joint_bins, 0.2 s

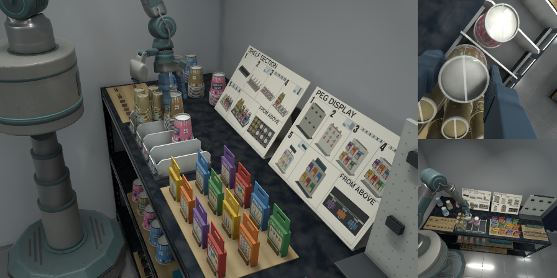R joints 32 43 116 -41 19 -107, 434 -313 162, -2 -24 -97, -91 -40 11, 57. Torso joints 368. Base. Camera 80 -1509 746, 34 79 -51, 92 -38 2

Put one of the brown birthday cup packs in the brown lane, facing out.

128 134 126 121 126 137 157 128 128 128 128
